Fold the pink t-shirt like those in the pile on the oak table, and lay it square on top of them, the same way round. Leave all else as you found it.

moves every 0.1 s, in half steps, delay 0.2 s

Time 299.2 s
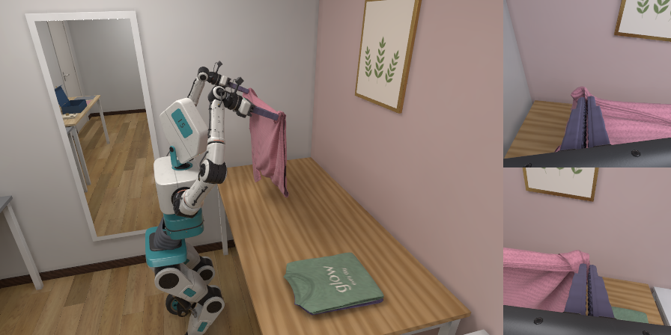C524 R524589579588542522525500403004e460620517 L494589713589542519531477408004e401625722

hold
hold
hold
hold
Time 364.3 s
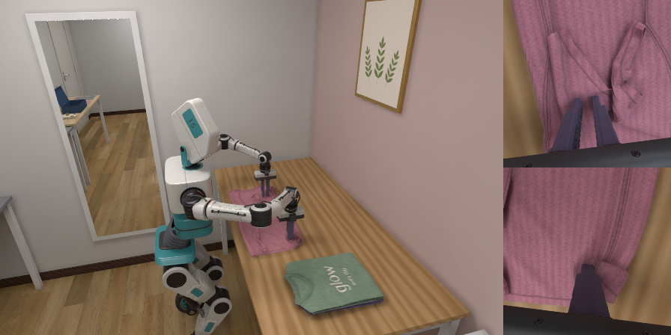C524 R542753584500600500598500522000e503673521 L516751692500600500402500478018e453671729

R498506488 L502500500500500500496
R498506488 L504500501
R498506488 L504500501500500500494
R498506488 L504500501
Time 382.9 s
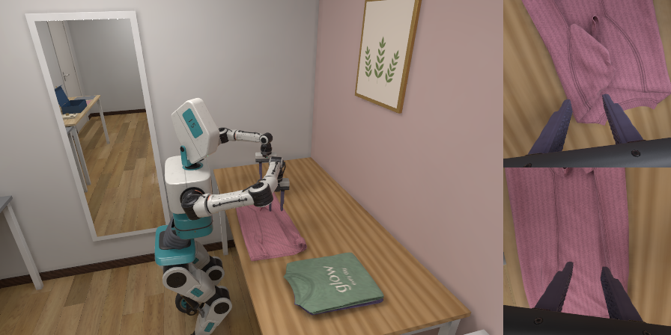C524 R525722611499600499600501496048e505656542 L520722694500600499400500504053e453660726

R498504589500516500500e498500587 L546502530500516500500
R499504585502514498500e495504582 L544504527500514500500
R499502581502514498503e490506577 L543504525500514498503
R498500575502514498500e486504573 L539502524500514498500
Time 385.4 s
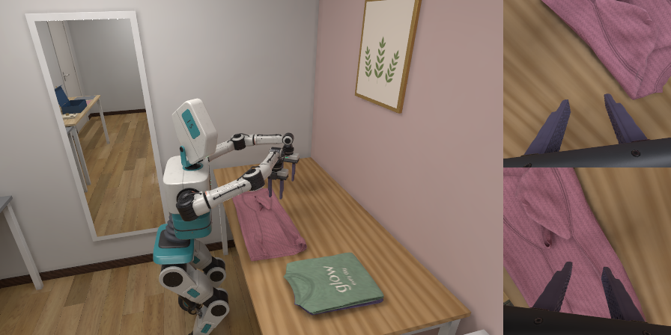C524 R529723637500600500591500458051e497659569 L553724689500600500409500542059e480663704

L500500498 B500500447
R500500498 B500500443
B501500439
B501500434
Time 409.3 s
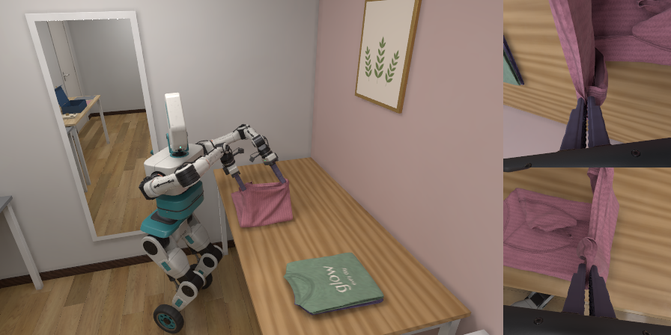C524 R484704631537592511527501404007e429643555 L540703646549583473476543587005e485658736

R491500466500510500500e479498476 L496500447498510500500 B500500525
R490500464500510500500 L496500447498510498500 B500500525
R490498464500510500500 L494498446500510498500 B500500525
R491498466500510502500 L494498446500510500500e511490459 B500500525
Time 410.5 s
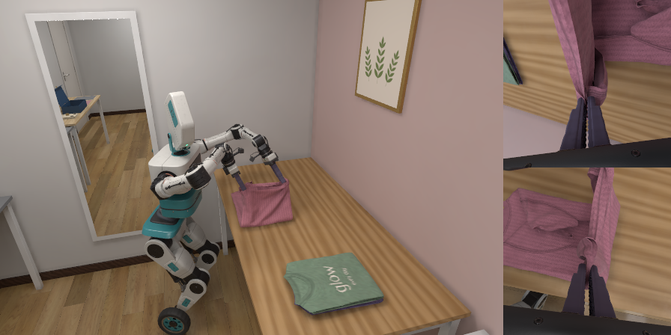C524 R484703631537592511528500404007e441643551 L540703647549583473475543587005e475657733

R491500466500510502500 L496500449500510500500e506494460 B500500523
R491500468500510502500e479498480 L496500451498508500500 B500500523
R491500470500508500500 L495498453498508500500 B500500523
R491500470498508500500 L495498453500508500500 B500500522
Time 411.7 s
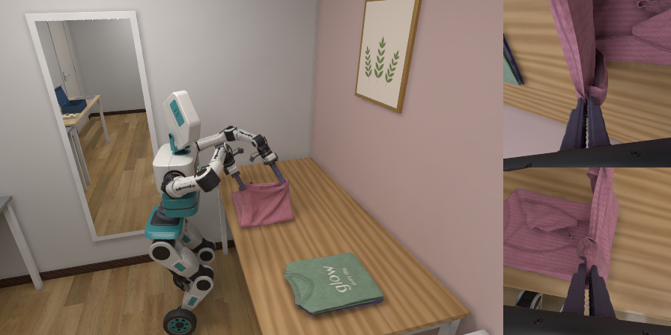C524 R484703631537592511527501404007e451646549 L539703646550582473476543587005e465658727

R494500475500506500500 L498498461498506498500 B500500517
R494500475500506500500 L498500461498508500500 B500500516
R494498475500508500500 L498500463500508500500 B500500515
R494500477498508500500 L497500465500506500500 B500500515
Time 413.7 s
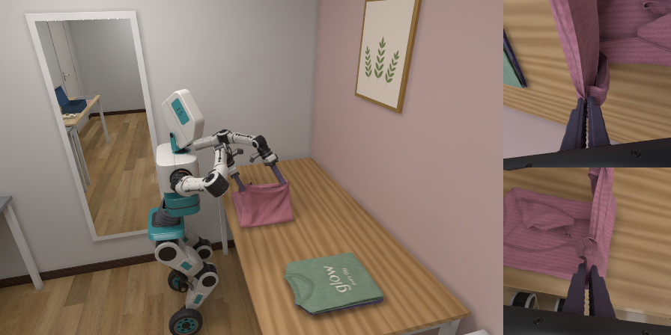C524 R483704629537592510525500403007e458650547 L539703643549583472477543587005e456660716

R499498496 L499500494
R498500498 L499500494
R498500498500502500500
hold
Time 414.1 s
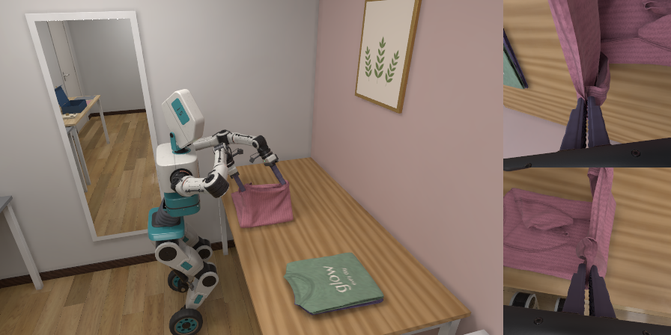C524 R483703628537592510525500403007e458651547 L539703642548583472478543588005e456660715

R500500500
hold
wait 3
R496500510498500502500 L498500510
R495500521 L495500519500502502500
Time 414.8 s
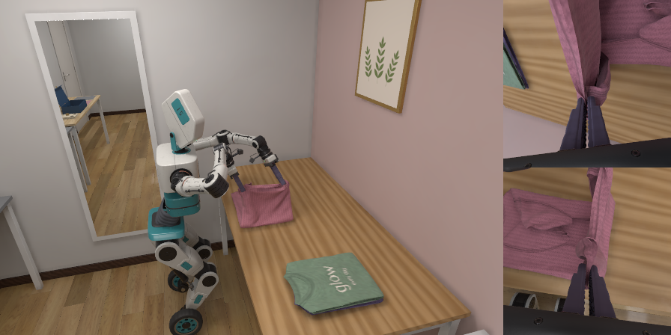C524 R483703628538592510524500403007e458651547 L539703642548583472478543588005e456660715

R493502529495500503500 L494502527499502504500
R493502531495502503500 L491504529499502504500
R493504531495502503500 L493504531499502504500
R490504535495500503500 L493504533499502504500
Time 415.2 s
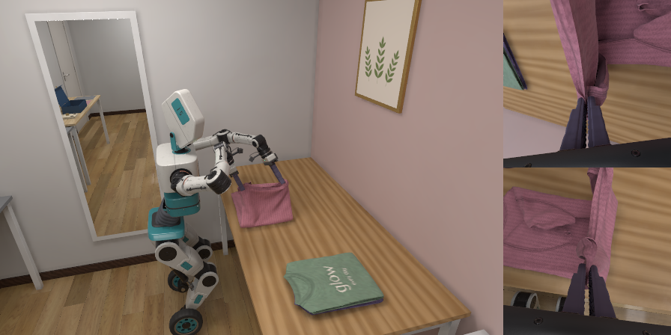C524 R482704633536593507524498403007e463646554 L538703646547584471478542588005e456660721

R490506539495500505500 L490506535499504504500
R491506541495500505500 L490508537499504504500
R491508541495500505500 L491510541499502504500
R489510543495502505500e517478559 L491510543501502504500
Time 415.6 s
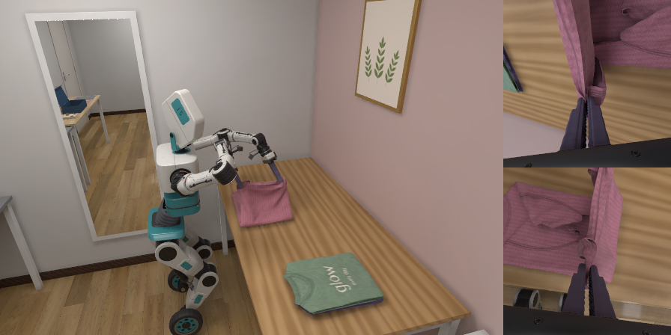C524 R480705640533594503523495403007e468642566 L536705654544585470479542588005e456661728

R489512545495502505500 L491512543501504504500
R490510547495500503500 L489512545499504506500e492504539
R490514549493500505500 L490514547499504506500e489502541
R490516549493502505500 L490516549499502506500e489510541
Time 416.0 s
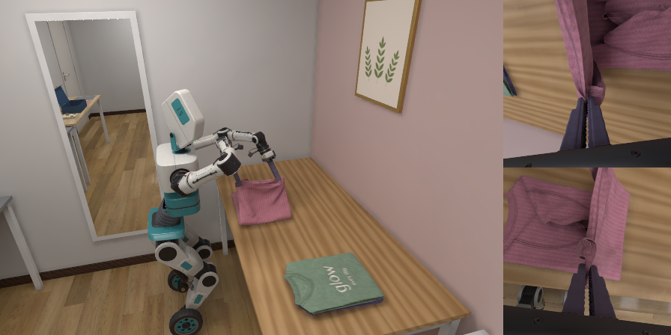C524 R478707650529596498522492403007e472638579 L534707663541586470480541589005e454663737

R490520551493500505500 L490522549499502506500e492516537
R490524551493500505500 L490526549499502506500
R490530551493502507500 L490530551499504506500
R490536551493502507500 L490536551499504506500
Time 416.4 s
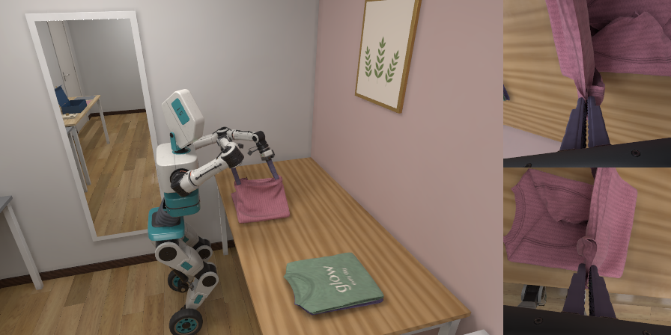C524 R476711661526596493522487403006e475637595 L532711674537588468480541589005e452666746

R492538549493500505500 L490538551499502506500
R492538547495500505500 L490538547499502506500
R491538543495500505500 L491536543499502506500
R492536539495500503500 L494536540499502506500
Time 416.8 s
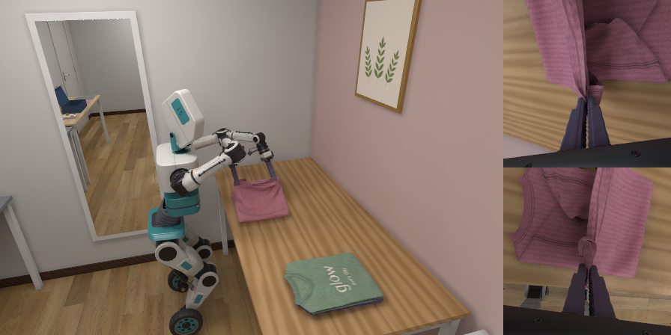C524 R474719672521597486522482404006e477641611 L530719685532589467480541589005e449671754

R492534537495500503500 L494536538
R495534534495500503500 L493534533498502502500e488510522
R495534530495500503500e493516543 L493532529497502504500e489510518
R494532525495502503500e494512540 L496530528
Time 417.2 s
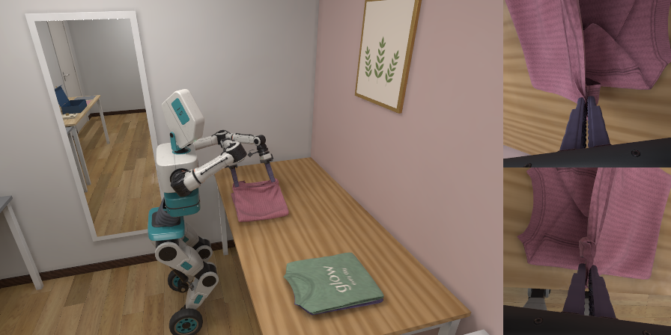C524 R472727681517597482522478405006e477646622 L528727693529590466480540589005e446675759

R494528525498502502500 L496530524500500502500
R497530522498500502500 L497532522
R497526520498500502500 L497528518500500502500
R497522516498500502500 L496522515
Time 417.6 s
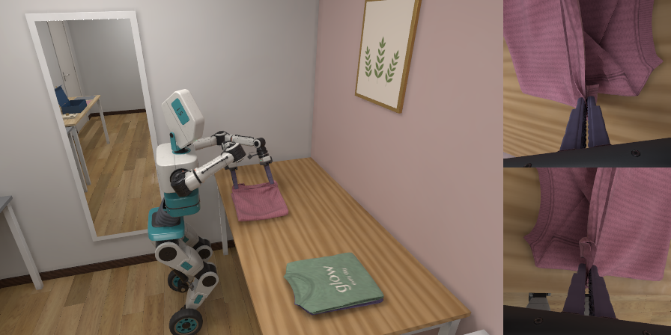C524 R471734686515596478521476405006e476650630 L527734699527590465480541589005e445679762

R499514508 L498512510
hold
hold
hold
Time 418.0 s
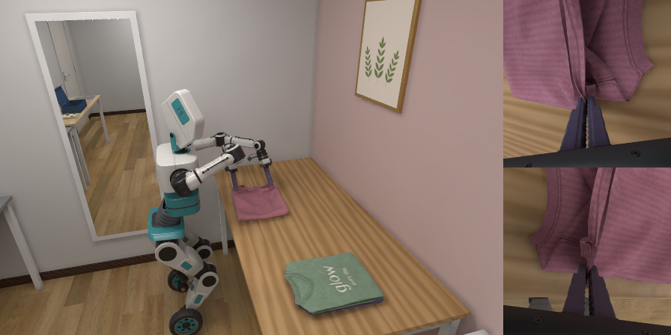C524 R470738689514596477522474406006e475653633 L526738702526590465480541589005e444680763

L500500500
hold
R500502502 L498502502
R499508506 L497508506498502502500
R498516510 L496516510
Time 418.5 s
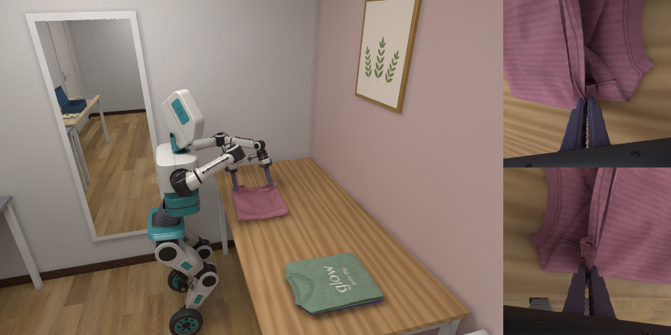C524 R470738689514596477522475406006e475653633 L526738702526590465480541589005e444680763

R498520512498502502500 L496520512498502502500
R496520514 L494520511496502501500
R496520514 L492520511
R498520514 L494520511496500501500
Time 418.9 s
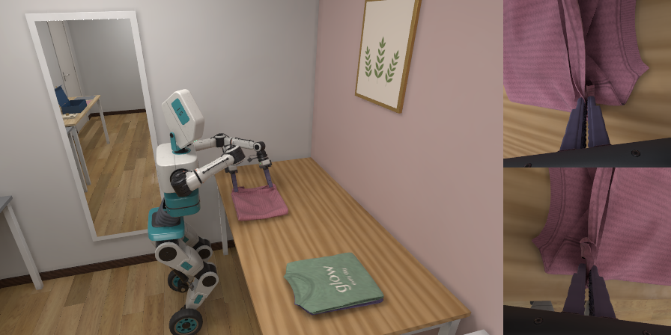C524 R470742691513596476521474406006e475656637 L525742704524590463481542589005e443683764

R498518512 L494518509
R499512508502500502500 L497512508498500502500
R499506504 L499504504
R500502502500500500500 L500502502
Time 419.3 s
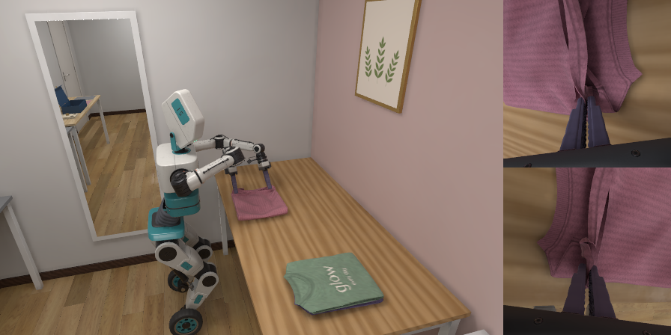C524 R469745694513596476521474406006e474658639 L524745706523589461480544588005e441686766

hold
hold
hold
hold
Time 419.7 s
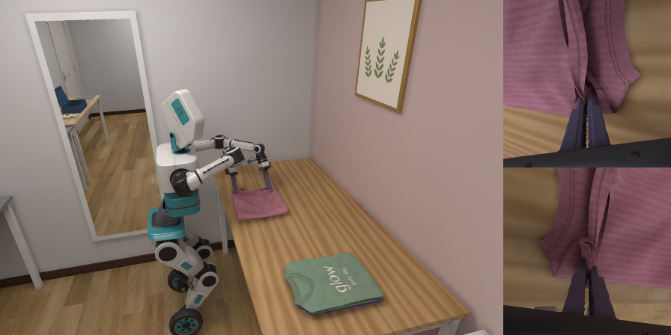C524 R469746694513596476521474406006e474659639 L524746706523589461480544588005e441686766

R501498494500500500507 L501498496500500500510
R502496490500500500515 L501496492500500500518
R504496490 L504494488
R504498490500500500512 L504494488500500500527
R502498488 L502494490
R502496488500500500509 L502494490500500500521
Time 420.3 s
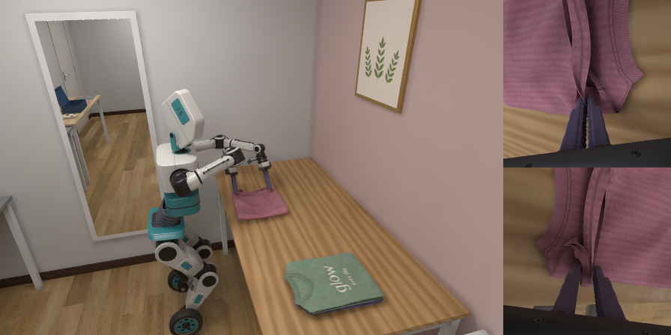C524 R470745692513596476521474406030e475658637 L524745704523589461480544588009e442685765

R504496490 L502494490
R504498490 L502496490
R501498494
L500498498
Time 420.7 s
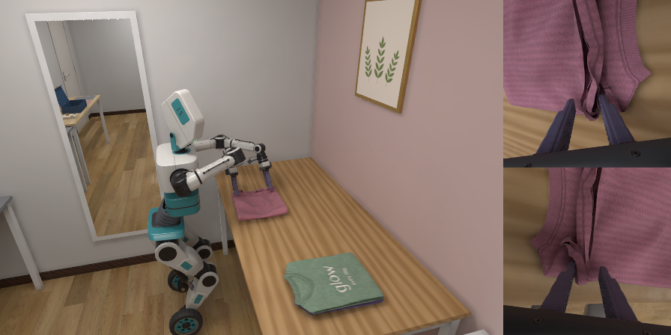C524 R470744690513596476521474406040e476657635 L525744702523589461480544588041e443685764

R500500500
hold
hold
hold
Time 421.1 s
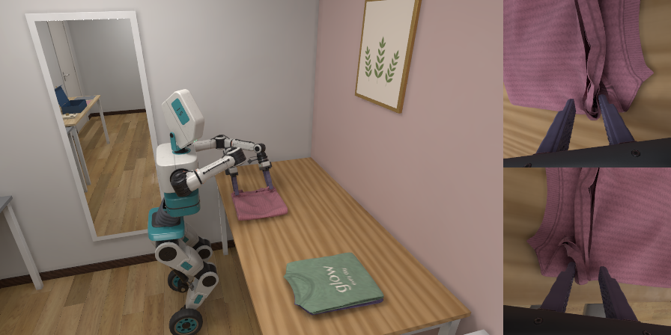C524 R471744689513596476521474406040e476657635 L525743702523589461480544588041e443685764

R500502502504500501500 L500502502504500501500
R500502502506500501500 L498504502510500502500
R500502502508500503500 L496504501514500504500
R500502502510500504500 L496504501514500504500
R499504504510500502500e507496483 L497504504516500503500
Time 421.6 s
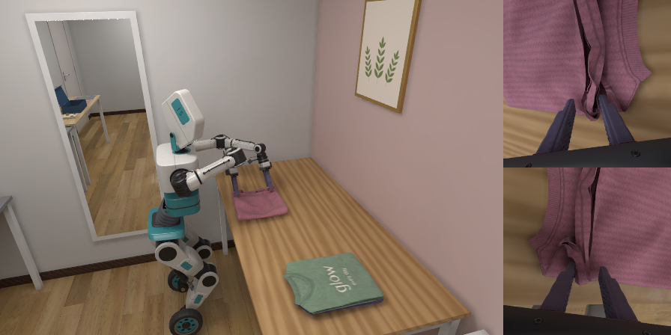C524 R470745690512597480521478405040e477657633 L524744702522592466480538590041e445683762

R497504504510500502500e507496481 L497506504516500503500
R499504504512500504500e507498481 L497504506517500505500
R499504506512500504500 L497504506517500505500e516478476
R499504506512500502500 L497502506520500503500
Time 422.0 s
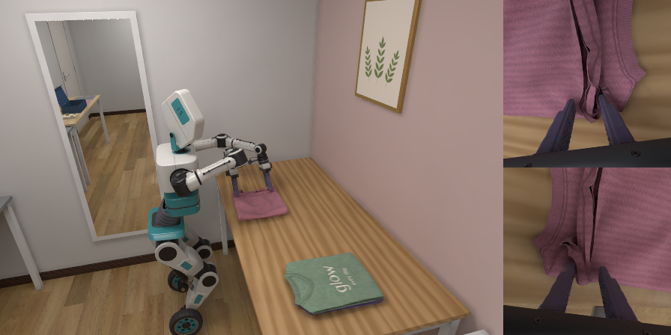C524 R470746691510599488522486403040e479657629 L524745703519596477479526594041e447680758

R497504508514500502500 L497502508520500503500
R497504508514500504500 L497504508521500505500
R498504510514500504500 L497502508521500505500
R498504512515500504500 L496500512523500506500
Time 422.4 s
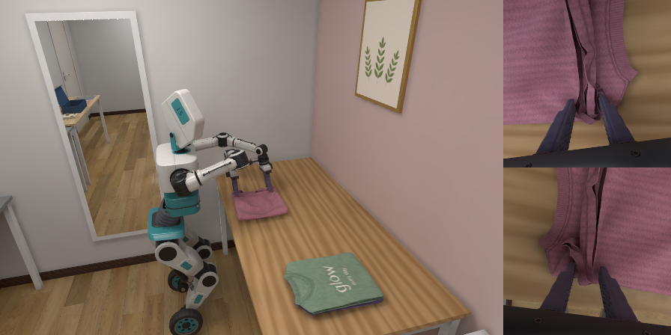C524 R470746692508600497522496403040e481657624 L523746704516598492478511597041e450676752

R496504515519500505500 L496500515525500506500
R495504519520500503500 L497502520526500504500
R494502523518500503500 L496500524524500504500
R494500525512500504500 L494500525515500504500
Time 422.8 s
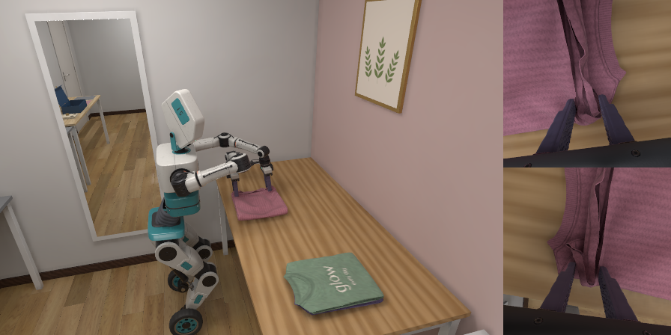C524 R469747695505599511522509403040e483659618 L522746707512599510478493597041e453674744

R496500526508500503500 L494502523508500503500
R493502529506500501500 L494502527504500501500
R493502531506500501500 L493502529504500501500
R493502531504500501500 L493502531504500501500
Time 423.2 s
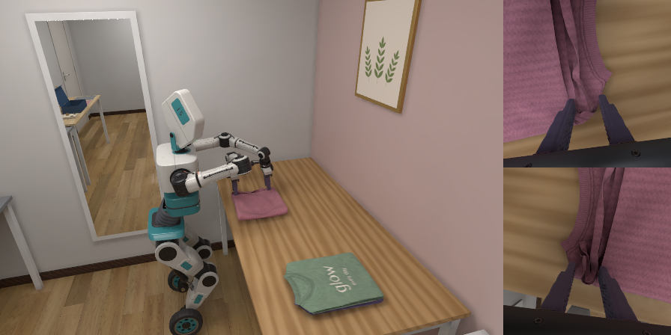C524 R468747701503598518522517404040e483662619 L521746713510598518478484596041e453673744

R493500529504500501500 L493502531
R493500529506500501500 L493502529502500500500
R494500527506500501500 L494502527504500501500e494492513
R497500522506500501500 L494502523
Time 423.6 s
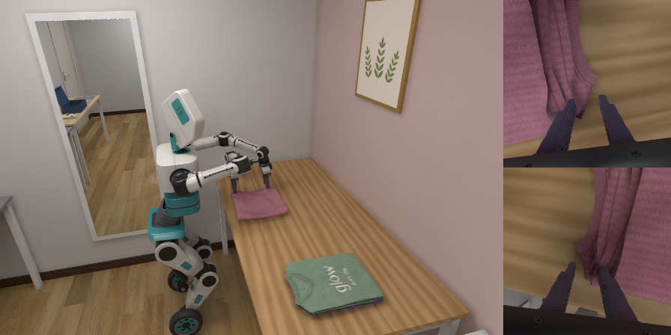C524 R466748708502598521522520404040e483663623 L519746720510597520478482596041e452673749

R497500518 L497500520504500501500
R498498514504500501500 L498498514
R496496510504500501500 L499496508
R499488506504500501500e498488500 L499488506
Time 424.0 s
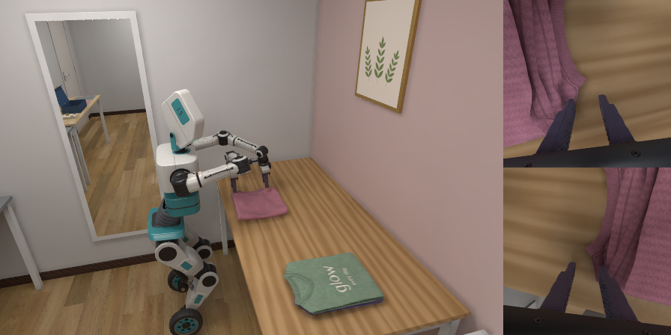C524 R465747712501597524521523405040e482665625 L519747724509597523478480596041e451672751

R499480504e499486496 L499480506
R499474504502500500500e499486494 L497472506
R500470502502500500500 L497470504
R500466502502500500500 L500466502
